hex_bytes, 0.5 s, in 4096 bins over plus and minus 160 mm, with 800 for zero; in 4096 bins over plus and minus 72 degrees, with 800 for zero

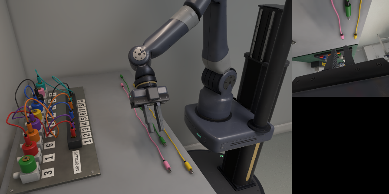R 31 404 552, 22 73 -65, 93 4 36, 21. Base. Camera 498, 0 48 88, 100 0 0

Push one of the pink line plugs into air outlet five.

88C87DA4080D75D85ACFA800800800
